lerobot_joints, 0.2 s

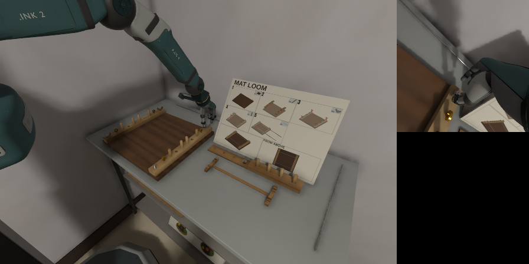R joints -3 77 66 7 -4, 731 42 60, -11 -5 -99, 99 10 -11, 28, tips 12 17 124, 15 76 126, 6 44 74. Torso joints 797. Base. Camera 194 -486 526, 55 61 -57, 73 -69 -4
{"j1.pos": -2.5, "j2.pos": 77.1, "j3.pos": 65.7, "j4.pos": 6.6, "j5.pos": -4.4, "grip.pos": 29, "thumb_x.pos": 12.2, "thumb_y.pos": 16.7, "thumb_z.pos": 124.2, "index_x.pos": 15.1, "index_y.pos": 75.7, "index_z.pos": 125.5, "middle_x.pos": 6.5, "middle_y.pos": 43.7, "middle_z.pos": 74.4, "t1.pos": 796.6, "forward.pos": 0.0, "left.pos": 0.0, "turn_left.pos": 0.0}

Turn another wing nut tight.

{"j1.pos": -2.9, "j2.pos": 79.2, "j3.pos": 60.5, "j4.pos": 11.3, "j5.pos": 0.1, "grip.pos": 28, "thumb_x.pos": 17.2, "thumb_y.pos": 17.7, "thumb_z.pos": 124.2, "index_x.pos": 15.0, "index_y.pos": 75.2, "index_z.pos": 125.5, "middle_x.pos": 5.7, "middle_y.pos": 43.7, "middle_z.pos": 74.3, "t1.pos": 796.6, "forward.pos": 0.0, "left.pos": 0.0, "turn_left.pos": 0.0}
